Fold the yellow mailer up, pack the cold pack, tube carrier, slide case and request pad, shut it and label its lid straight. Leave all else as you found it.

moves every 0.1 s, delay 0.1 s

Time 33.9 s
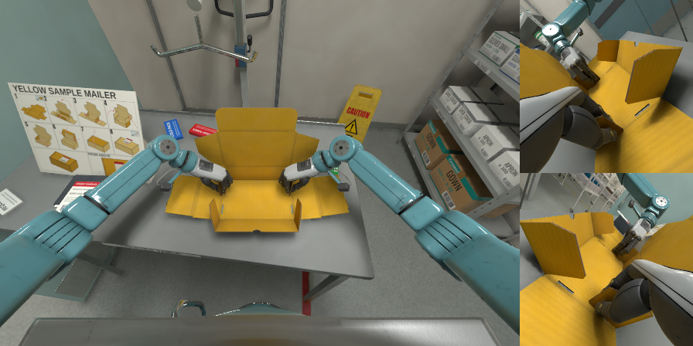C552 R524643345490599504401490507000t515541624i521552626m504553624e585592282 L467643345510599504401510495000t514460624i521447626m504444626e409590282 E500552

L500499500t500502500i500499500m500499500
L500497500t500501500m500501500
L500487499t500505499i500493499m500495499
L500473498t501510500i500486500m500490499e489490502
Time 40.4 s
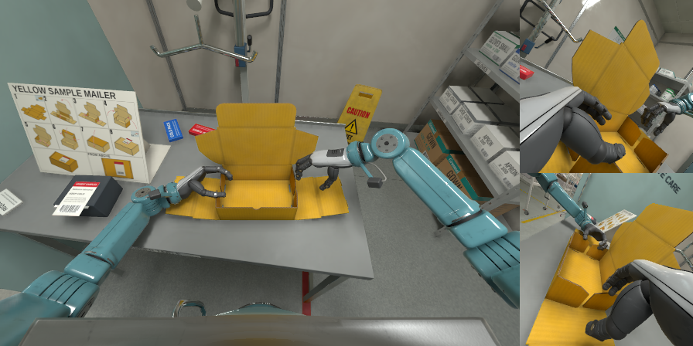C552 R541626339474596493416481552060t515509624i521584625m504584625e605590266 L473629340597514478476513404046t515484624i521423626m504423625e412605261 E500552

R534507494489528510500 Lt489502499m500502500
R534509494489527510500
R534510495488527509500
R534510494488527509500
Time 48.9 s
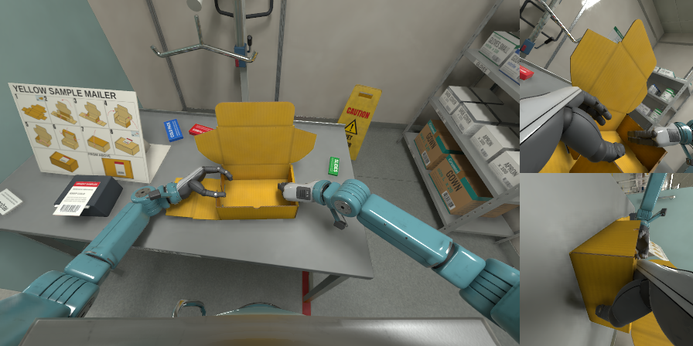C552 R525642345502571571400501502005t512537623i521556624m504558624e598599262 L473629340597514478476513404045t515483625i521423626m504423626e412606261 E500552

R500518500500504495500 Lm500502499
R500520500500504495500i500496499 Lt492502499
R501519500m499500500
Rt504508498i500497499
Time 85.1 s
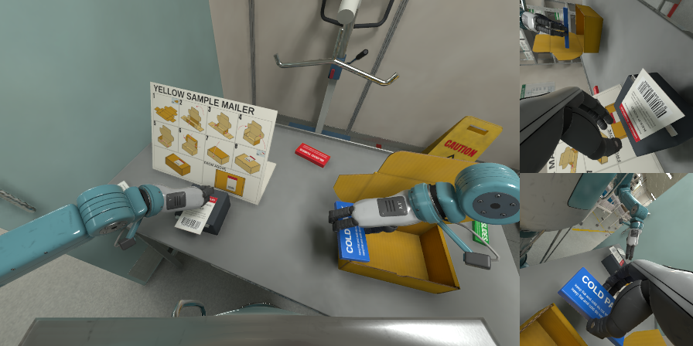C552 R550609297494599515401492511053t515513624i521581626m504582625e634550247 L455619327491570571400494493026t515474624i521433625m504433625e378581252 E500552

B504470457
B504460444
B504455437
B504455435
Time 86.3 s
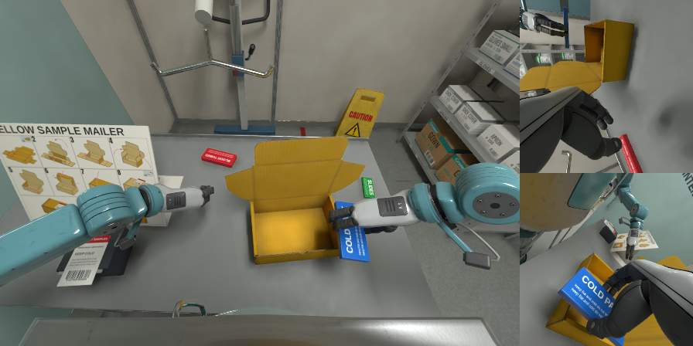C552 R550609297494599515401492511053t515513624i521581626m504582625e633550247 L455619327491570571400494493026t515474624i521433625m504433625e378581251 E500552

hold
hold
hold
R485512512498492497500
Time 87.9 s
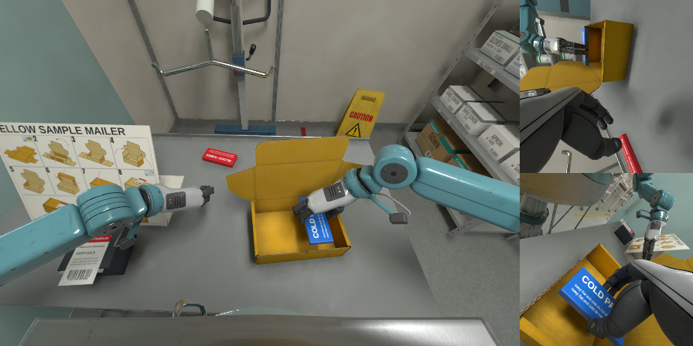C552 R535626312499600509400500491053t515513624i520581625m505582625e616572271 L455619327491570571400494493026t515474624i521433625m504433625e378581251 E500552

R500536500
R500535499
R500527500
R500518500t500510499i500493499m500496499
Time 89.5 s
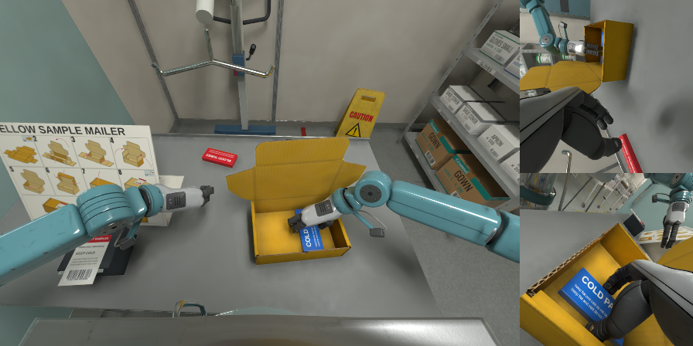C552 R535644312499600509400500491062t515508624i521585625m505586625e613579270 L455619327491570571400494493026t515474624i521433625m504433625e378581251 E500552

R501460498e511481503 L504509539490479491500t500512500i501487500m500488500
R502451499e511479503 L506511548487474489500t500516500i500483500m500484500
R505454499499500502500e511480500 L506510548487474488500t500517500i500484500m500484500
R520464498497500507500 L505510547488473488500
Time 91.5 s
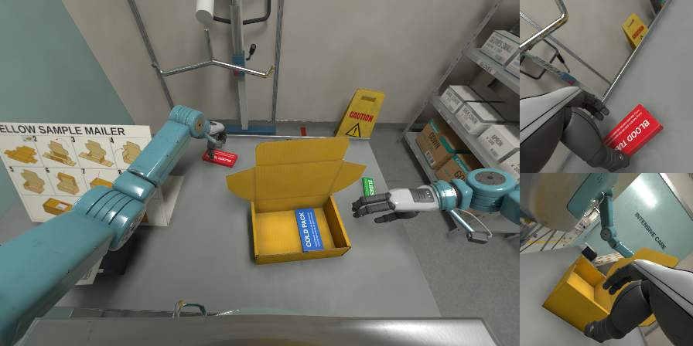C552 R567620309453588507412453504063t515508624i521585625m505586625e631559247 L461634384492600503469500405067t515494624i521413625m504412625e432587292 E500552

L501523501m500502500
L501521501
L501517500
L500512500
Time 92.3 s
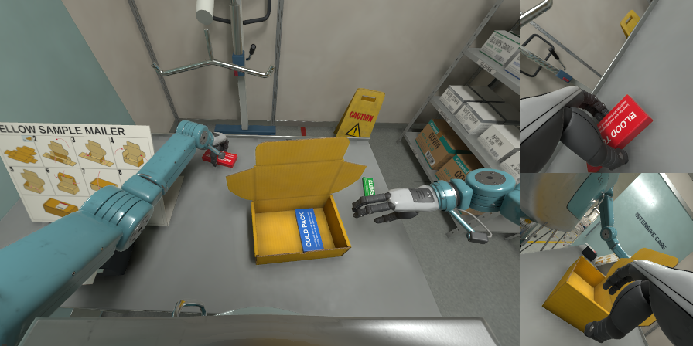C552 R567620309453588507412453504063t515508624i521585625m505586625e631559247 L461646384492600503469500405063t515492624i521414625m504414625e435587293 E500552

Lt500495500i500506500m500505500
Lt500495500i500506500
Lt500495500i500506500m500505500
Lt500496500i500501500m500505500
Lt500501500m500505500
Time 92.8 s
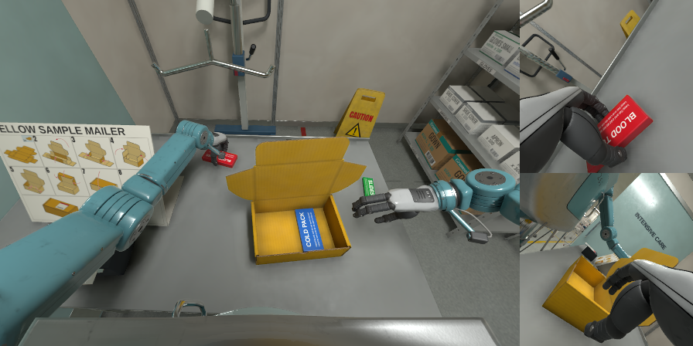C552 R567620309453588507412453504063t515508624i521585625m505586625e631559247 L461646384492600503469500405053t515488624i521420625m504420625e435587292 E500552

Lt500496500i500502500m499500500
Lt501490500i500506500m500501500
Lt501484498i500509499m500502499
Lt501486498m500504499
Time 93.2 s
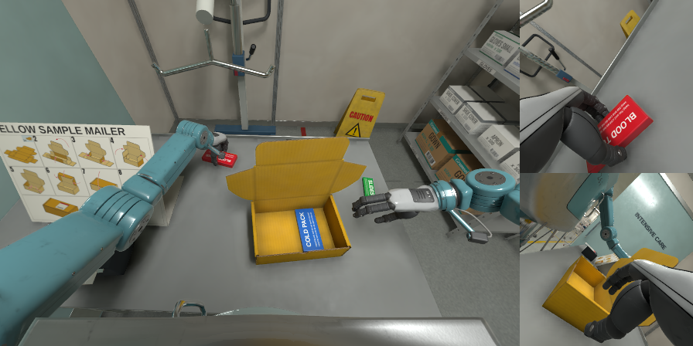C552 R567620309453588507412453504063t515508624i521585625m505586625e631559247 L461645384492600503469500405051t515487624i521420625m504420625e435587293 E500552

Lt500486498i499510499m500506499
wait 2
L500488497
L499478490500501500500
R500500500500501500500 L495478474500504500500
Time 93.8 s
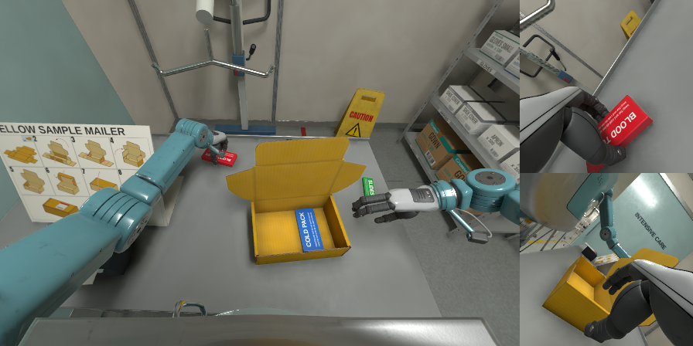C552 R567620309453588507412453504063t515508624i521585625m505586625e631559247 L461641383492600503468500405051t515487624i521421625m504420625e432589291 E500552

L492486458499507500500
R500499500500500500500 L491490448499508500500
L492491446499509500500
R500500500 L493491445498510499500
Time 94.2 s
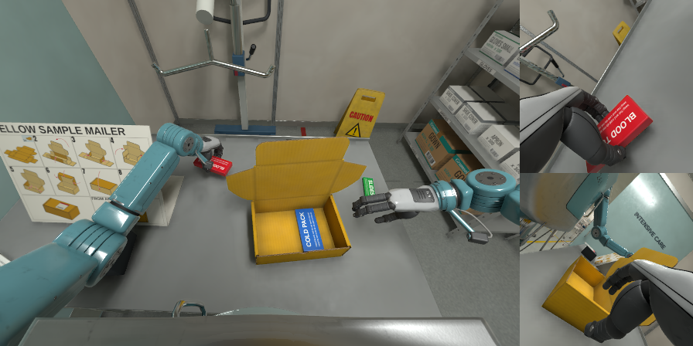C552 R568620309453588507412452505063t515508624i521585625m505586625e631559247 L457636363492600504458500409051t515487624i521421625m504420625e418599276 E500552

L494490445498510499500
L496489445498511499500
L499489445499512500500
L502489446499513500500
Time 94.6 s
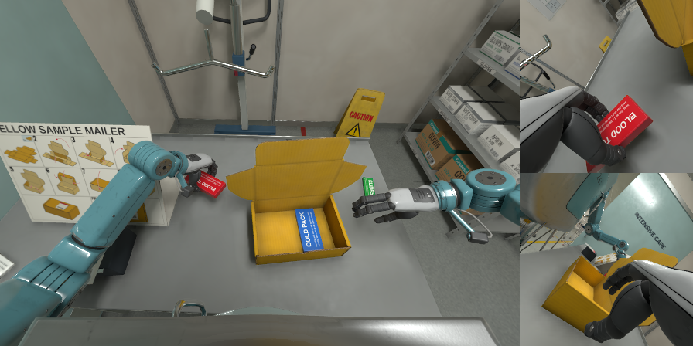C552 R567620309453588507412452505063t515508624i521585625m505586625e631559247 L456631340494600504444500417051t515487624i521421625m504420625e405602262 E500552

L506488446498514499500
L511487447498515499500
L516487449499517499500
L524487453499518499500
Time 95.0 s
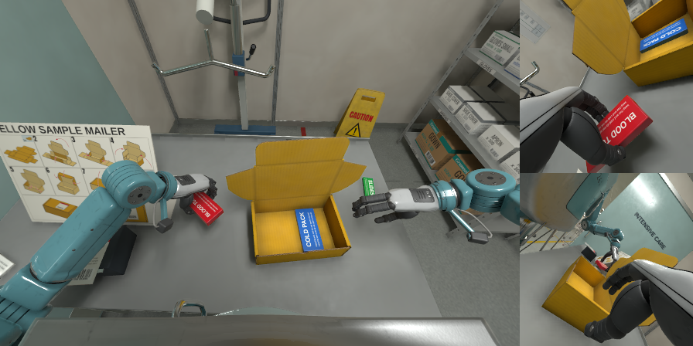C552 R567620309453588507412452505063t515508624i521585625m505586625e631559247 L460626318495600504428499431051t515487624i521421625m504420625e397600252 E500552

L532487458499520499500
L541489467500521500500
L547491477500521500500
L552494487500519500500
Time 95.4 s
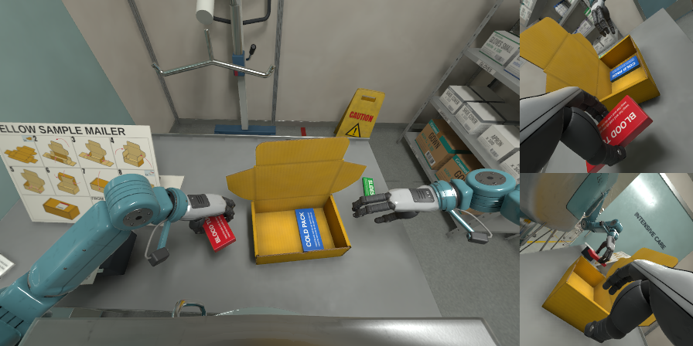C552 R567620309453588507412453505063t515508624i521585625m505586625e631559247 L476621304497600506411500455051t515487624i521421625m504420625e401602255 E500552

L554497495501518499500
L555500503501517499500
L555502508501516500500
L554504512501514500500
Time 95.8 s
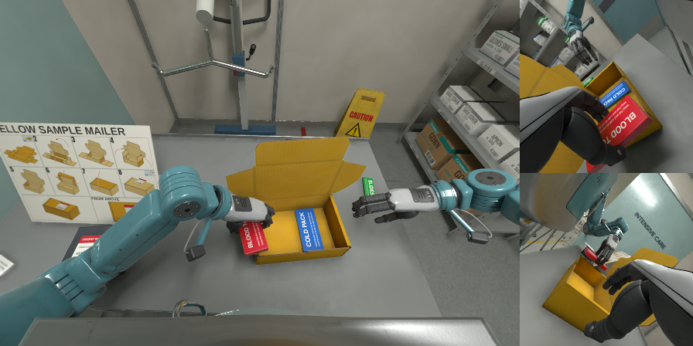C552 R567620309453588507412453505063t515508624i521585625m505586625e631559247 L499621304498600508402500478051t515487624i521421625m504420625e419604268 E500552

L550504513501512500500
L531502509501508500500
L511501504
L500500501500500499500
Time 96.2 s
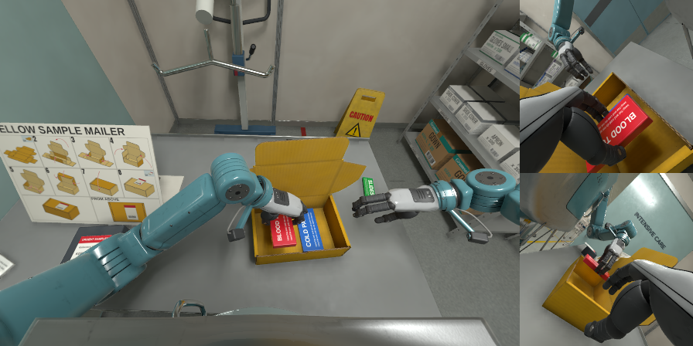C552 R567620309453588507412452505063t515508624i521585625m505586625e631559247 L513622308498600509400499491051t515487624i521421625m504420625e431602276 E500552

hold
hold
L500507504
L499515506
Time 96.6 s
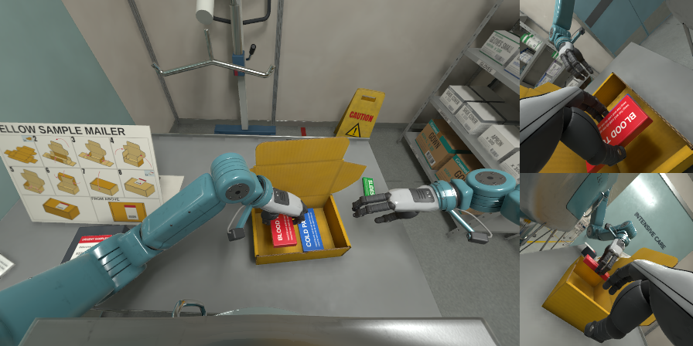C552 R567620309453588507412452505063t515508624i521585625m505586625e631559247 L513623308499600509400500490051t515487624i521421625m504420625e430602275 E500552

L499525505
L499533502500500499500
L500537500
L500534499
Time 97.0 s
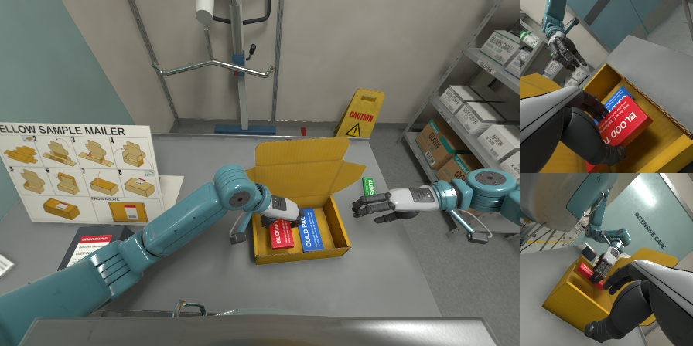C552 R567620309453588507412452505063t515508624i521585625m505586625e631559247 L513636309499600508400500490051t515487624i521421625m504420625e429605271 E500552

L500526500
L500518500t500490499i500507499m500504499
L500510500t500497500i500502500m500501500
Lt500501500i500499500m500499500
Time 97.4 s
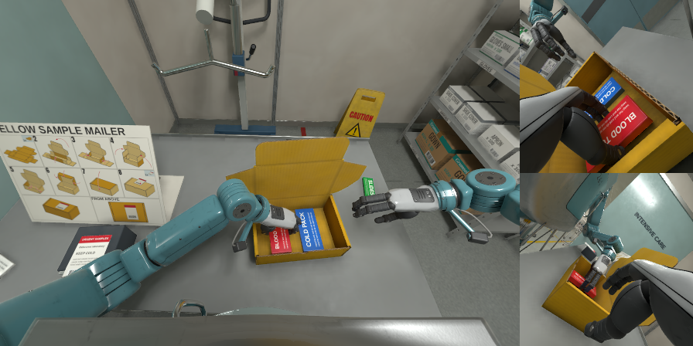C552 R567620309453588507412452505063t515508624i521585625m505586625e631559247 L513644309499600509400500490052t515487624i521421625m504420625e429606269 E500552

Lt500501500i500498500m500498500
Lt500501500i500498500m500498500
Lt500502500i500498500m500498500
Lt500503500i500497500m500497500
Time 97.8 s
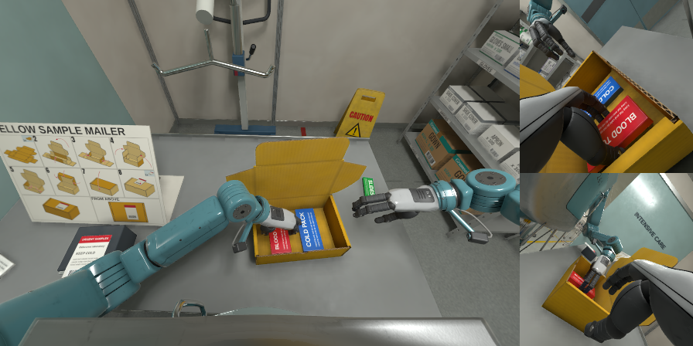C552 R567620309453588507412452505063t515508624i521585625m505586625e631559247 L513644309500600509400500490059t515491624i521417625m504416625e429606269 E500552

Li500497500m500497500
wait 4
R513505513500501497500t500505500i500495500m500495500 L500481499
R525510527500502494500 L500463499
R530512534500503492500t500505500i500495500m500495500 L500454499
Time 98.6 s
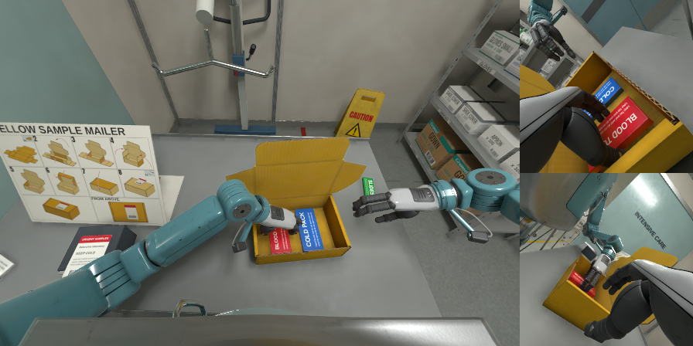C552 R571621313455589508411455505058t515510624i521583625m505583625e630562250 L513639309500600509400501490061t515492624i521415625m504415625e429605271 E500552

R529513535500504491500t500504500i500496500m499496500 L498457499e505494512
R526513537500505488500t500503500m500499500 L486465498
R522513539500505486500t500501500m500498500e488506527 L473476498
R517513541499505484500t500502500i500498500e486503531 L461487498
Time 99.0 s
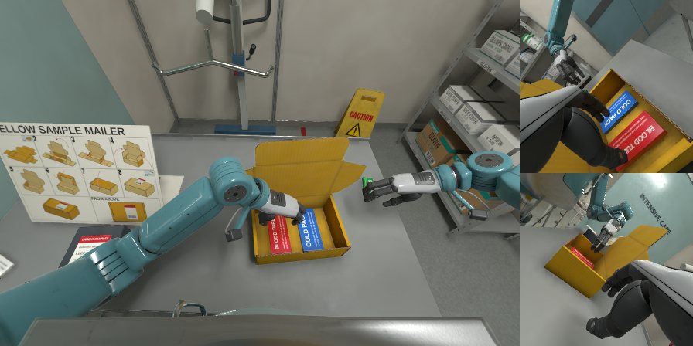C552 R583627328469595510406468511049t515514624i521578625m504579625e625566260 L509623308500600509400501490061t515492624i521415625m504415625e425603274 E500552

R515513542499505482500t500507499i500495499m500497499 L455494498
R514513543499505481500t500501500i500501500m499500500 L452498498
R512511540499505482500i500502500m500501500 L451500498
R507507526499504488500 L451501498
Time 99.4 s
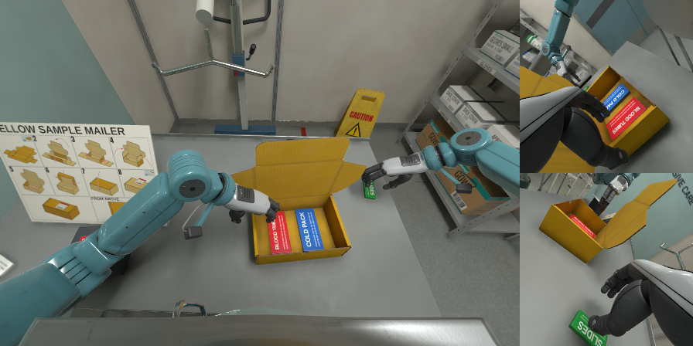C552 R591632345494599509402493518044t515518624i521577625m504578625e617567274 L490620308500600509400501490061t515492624i521415625m504415625e408600268 E500552

L455501498
Rt500499500 L472500498
L490500499
hold
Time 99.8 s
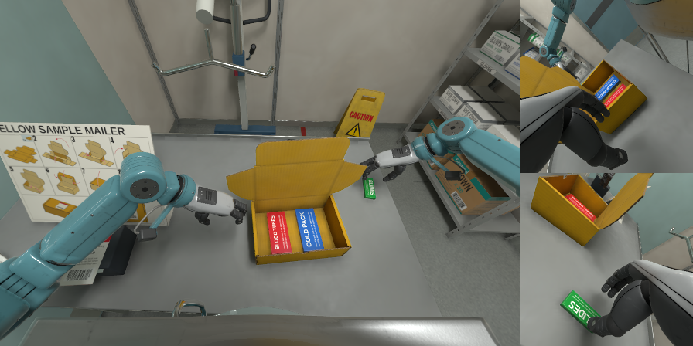C552 R592633350502600508402500520047t515516624i521578625m504579625e615567277 L475620307500600509400501490061t515492624i521415625m504415625e398596263 E500552

hold
hold
hold
R501512500t500503500i500497500m500498500
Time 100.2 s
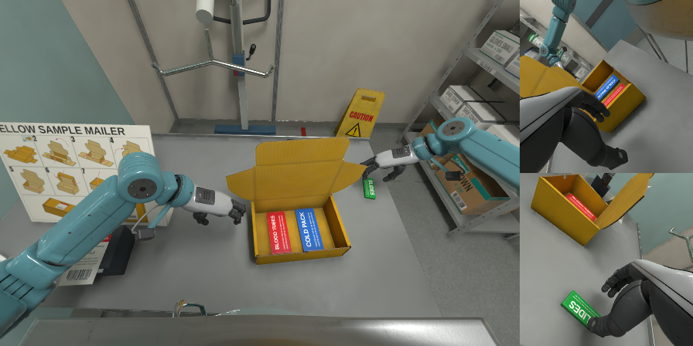C552 R592633350502600508402500520048t515516624i521578625m504579625e615567276 L475620307500600509400500490061t515492624i521415625m504415625e398596263 E500552

R501524500i500499500m500500501
R500526500t500507499i500496500m500498500
R500521500t499500500i500499500m499500500
R500515500t500503500i500497500m500498500
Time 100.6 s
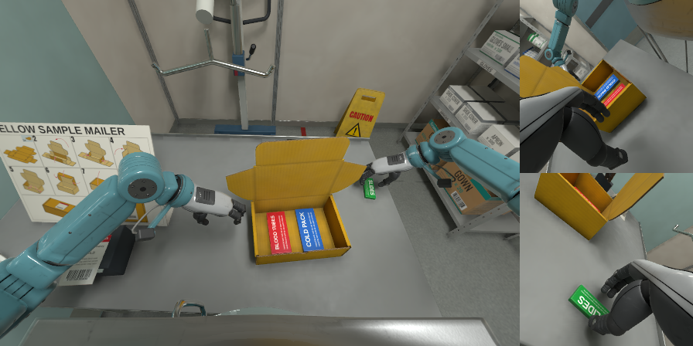C552 R593643350501600508402500520041t515520624i521575625m504577625e611572278 L475620307499600509400500490061t515492624i521415625m504415625e398596263 E500552

R500511500t500499500i500499500m500498500
R500506500t500502500i500498500m500499500
R500502500500501499500t500499500i500501500m500499500
Ri500501500m500499500
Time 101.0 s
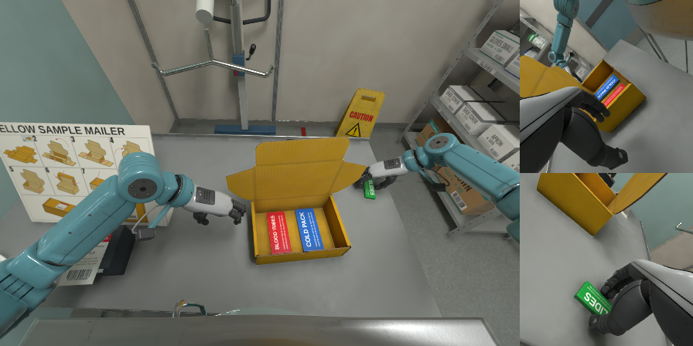C552 R592646350502600508402500521039t515520624i521574625m504576625e610573279 L475620307499600509400500490061t515492624i521415625m504415625e398596263 E500552

Rt500502500i500498500m500497500
Rt500504500i500495500m500495500
Rm500495500
Rt500504500i500495500m500495500
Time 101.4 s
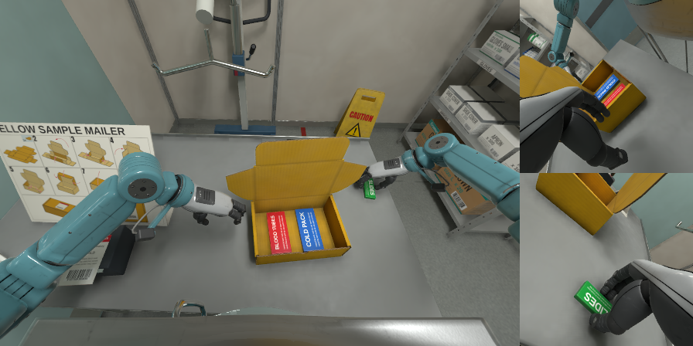C552 R593646350502600508402501521033t515523624i521571625m504571625e610573278 L475620307500600509400500490061t515492624i521415625m504415625e398596263 E500552

Rt500504500i500495500m500495500
Rt500499500i500499500m500499500
Rt500504499i500498499
Rt501509498i500496499m500499499
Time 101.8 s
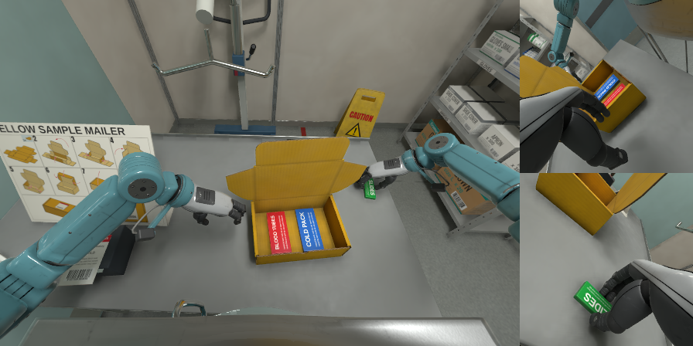C552 R593646350502600508402501521032t515522624i521569625m504569626e610573278 L475620307500600509400500490061t515492624i521415625m504415625e398596263 E500552

Rt501510498i500495499m500498499
Ri500494499m500497499
Rm500496499
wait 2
R500488498500499500500
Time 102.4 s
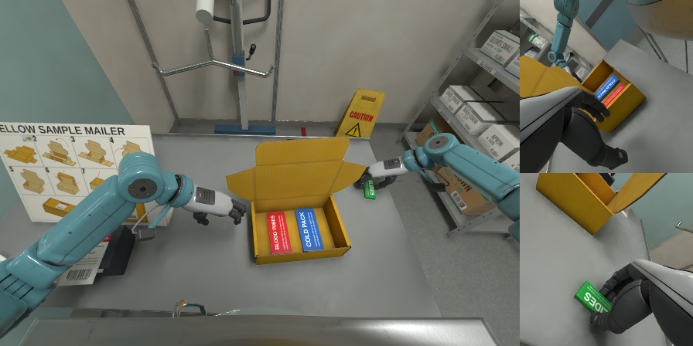C552 R593646350502600508402501521030t515524624i521569625m504569625e610573278 L475620307499600509400500490061t515492624i521415625m504415625e398596263 E500552

R499476493500498500500
R496474477500495500500e526482478
R491480461500492500500
R486481454499490500500
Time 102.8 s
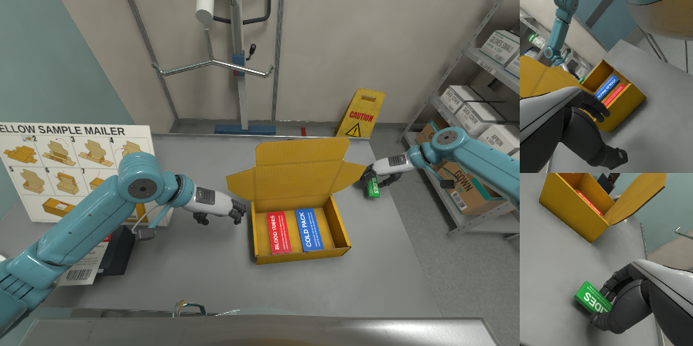C552 R591638343502600509401501516030t515524624i521569625m504569625e620567270 L475620307500600509400500490061t515492624i521415625m504415625e398596263 E500552

R481479454499489501500
R475477458499489501500
R469476463499490501500
R462477469499492501500
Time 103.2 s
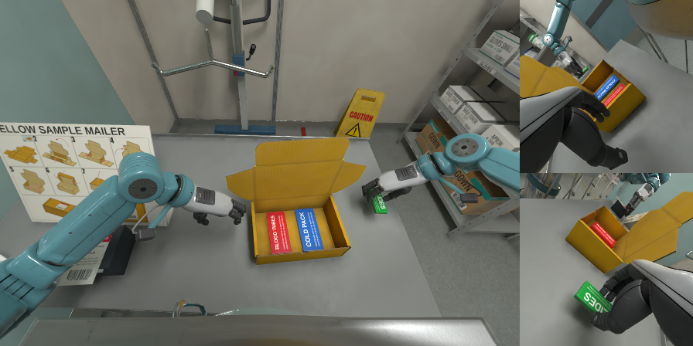C552 R582629325501600508400501501030t515524624i521569625m504569625e627560259 L475620307500600509400500490061t515492624i521415625m504415625e398596263 E500552

R457481475499494501500
R452486480500495500500 L500500500
R449491484500496501500
R447496487
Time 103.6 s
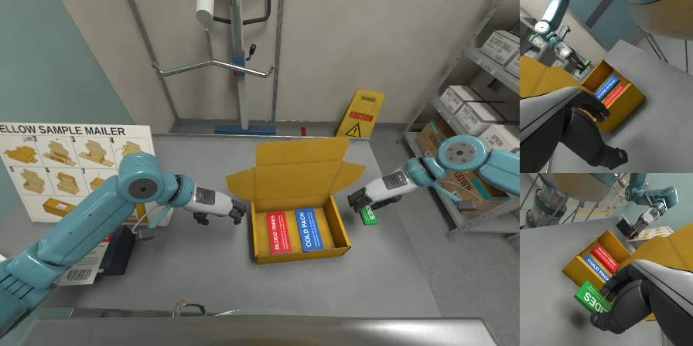C552 R564621315501600508400501492030t515524624i521569625m504569625e627560260 L475620307499600509400500490061t515492624i521415625m504415625e398596263 E500552

R446500489500499501500e486514521
R446503491e483515524
R450504492
R468503495
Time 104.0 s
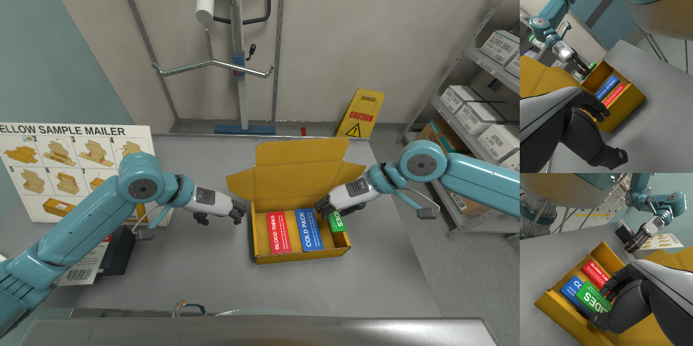C552 R541622310500600508400500491030t515524624i521569625m504569625e620567270 L475620307499600509400500490061t515492624i521415625m504415625e398596263 E500552

R488501498
hold
hold
hold
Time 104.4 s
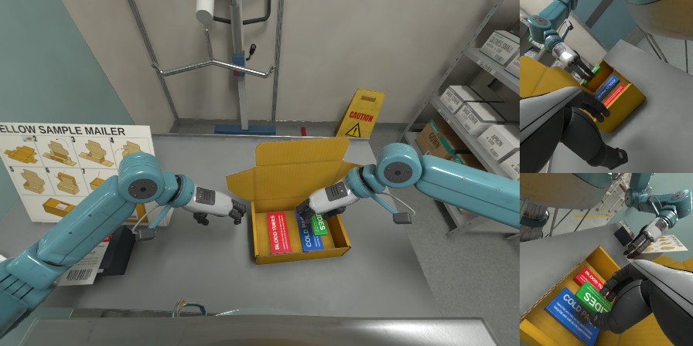C552 R536622309499600508400500491030t515524624i521569625m504569625e618568271 L475620307499600509400500490061t515492624i521415625m504415625e398596263 E500552

R500506504
R499513508
R499522506
R500529502501499500500
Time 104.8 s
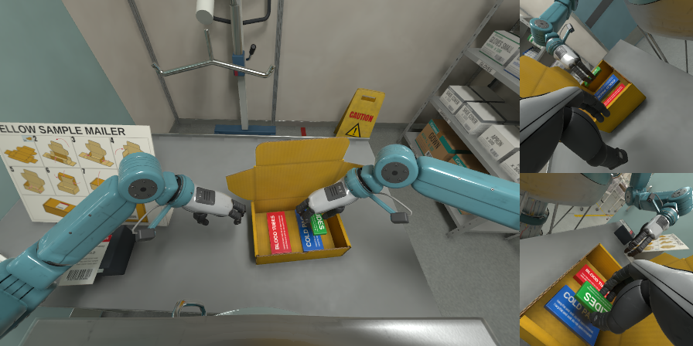C552 R535626312499600508400500491030t515524624i521569625m504569625e617570272 L475620307499600509400500490061t515492624i521415625m504415625e398596263 E500552

R500532500
R500529500
R500522500
R500516499t500507499i500496499m500498499
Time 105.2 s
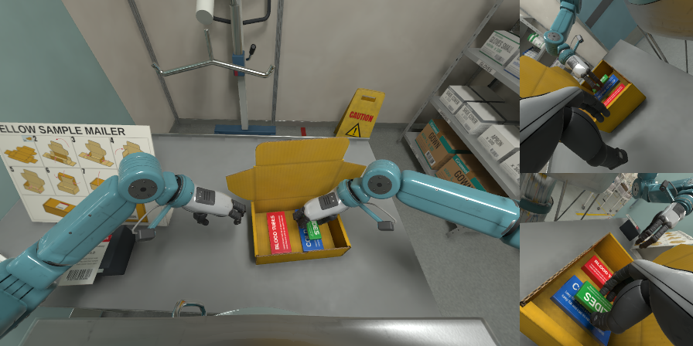C552 R535638312499600509401500490030t515524624i521569625m504569625e615575271 L475620307499600509400500490061t515492624i521415625m504415625e398596263 E500552

R500508500t500502500i500498500m500499500
Rt500499500i500501500m500501500
Rt500499500i500502500
Rt500498500i500502500m500502500
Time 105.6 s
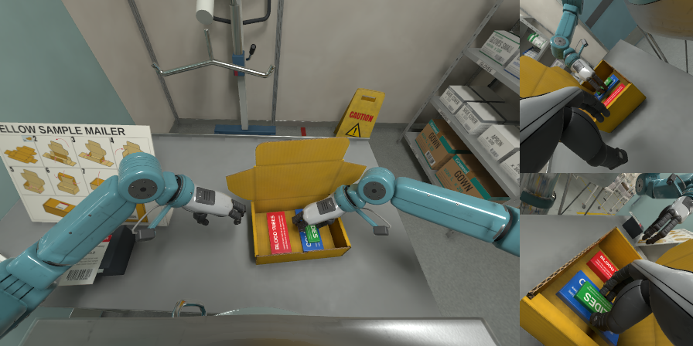C552 R535641312499600509401500490032t515522624i521569626m504570625e614576271 L475620307499600509400500490061t515492624i521415625m504415625e398596263 E500552

Rt500498500i500503500m500503500
Rt500498500
Ri500503500m500502500
hold
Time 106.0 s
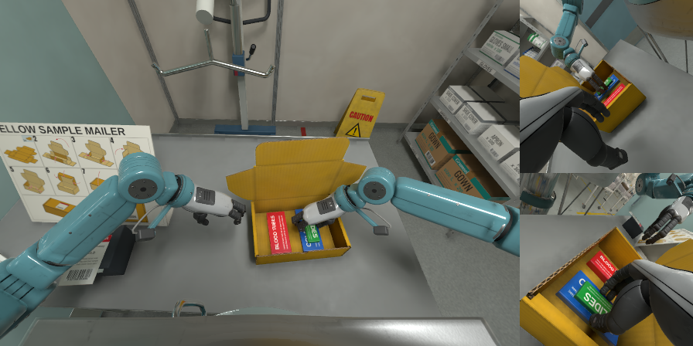C552 R535641312499600509401500490038t515520624i521573626m504573625e614576271 L475620307499600509400500490061t515492624i521415625m504415625e398596263 E500552

Rm500501500
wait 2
R500480499 L480500507498496500500t500505500i500494500m500495500
R500459498 L461501516497493500500
R502450497501501500500 L456501526496491500500
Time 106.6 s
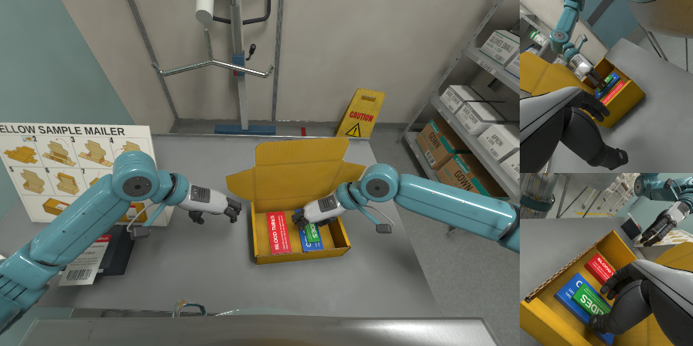C552 R535633311499600509400500490039t515520624i521574626m504574625e616573271 L467621310499600506401500485069t515495624i521411625m504412625e393594261 E500552

R507453494502502499500 L465502534496491500500i500499500m500498500e493493503
R520459488505503498500 L486503542497492499500
R530464483508504498500 L505503545498493499500
R534466480509505497500 L521503544499495499500
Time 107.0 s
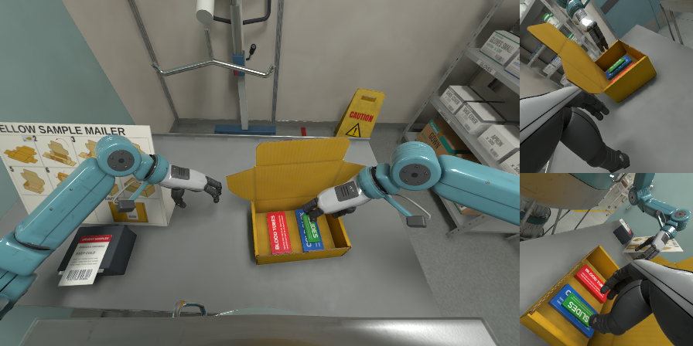C552 R543615307502599517400503495039t515520624i521574626m504574625e625562263 L460622326500600501404501474072t515497624i521410625m504410625e395592266 E500552

R532469480508504497500 L528502538499497499500
R520480487505502498500 L521501523
R508493495 L509500508
R500500500500500500500
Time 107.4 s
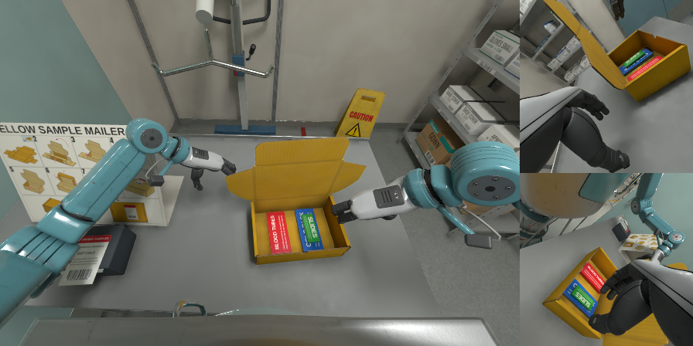C552 R552606302506597525400506499039t515520624i521574626m504574625e631552252 L467622337501600500404501471072t515497624i521410625m504410625e404593276 E500552

L500500500
R500500500
B499502504
R500500500 B498506515
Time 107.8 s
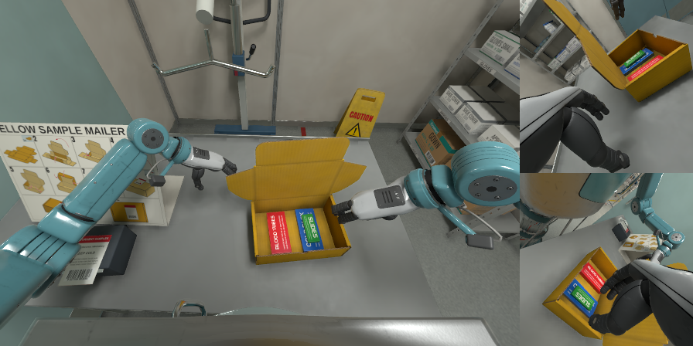C552 R552606302506597524400506499039t515520624i521574626m504574625e631552252 L467622337501600500404501471072t515497624i521410625m504410625e404593276 E500552

B496512530
B494517545
B492521557
B491524565
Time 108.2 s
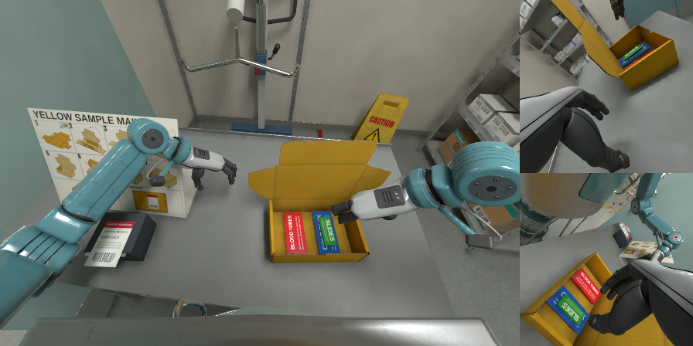C552 R552606302506597524400506499039t515520624i521574626m504574625e631552252 L467622337501600500404501471072t515497624i521410625m504410625e404593275 E500552

B490526569
B490525568
B491523563
B493520554
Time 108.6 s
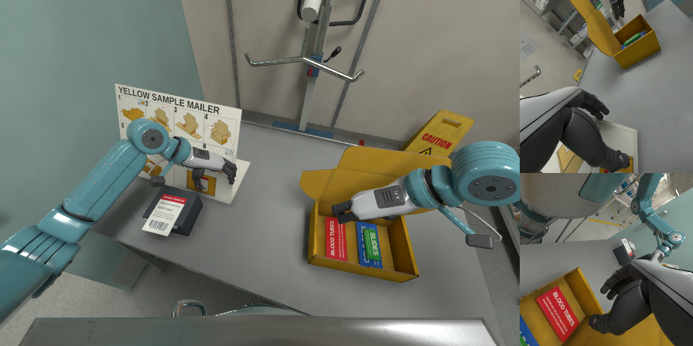C552 R552606302506597524400506499039t515520624i521574626m504574625e632552252 L468622337501600500404502471072t515497624i521410625m504410625e405593276 E500552

B495516542
B496510527
B498504512
B503502509
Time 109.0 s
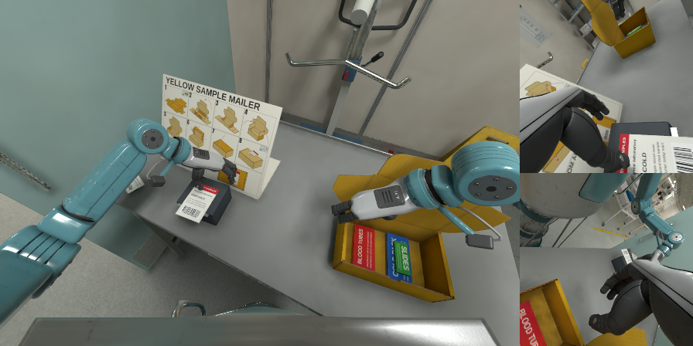C552 R552606302506597524400506499039t515520624i521574626m504574625e632552252 L468622337502600500404502471072t515497624i521410625m504410625e405593276 E500552

B509503520
B515507537
B521510551
B525513561
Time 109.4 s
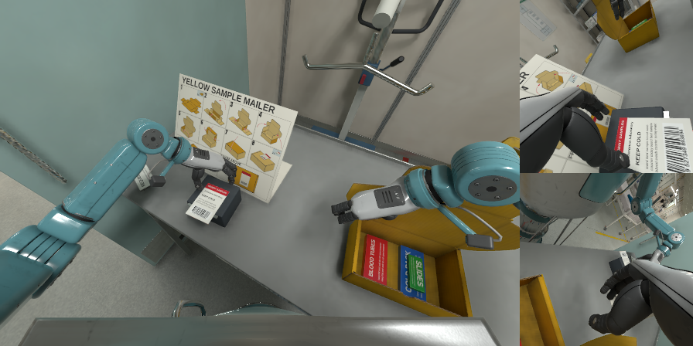C552 R552606302506597525400506499039t515520624i521574626m504574625e631552252 L468622337501600501404501471072t515497624i521410625m504410625e404593276 E500552

B526514567
B527514569
B526513567
B523512560
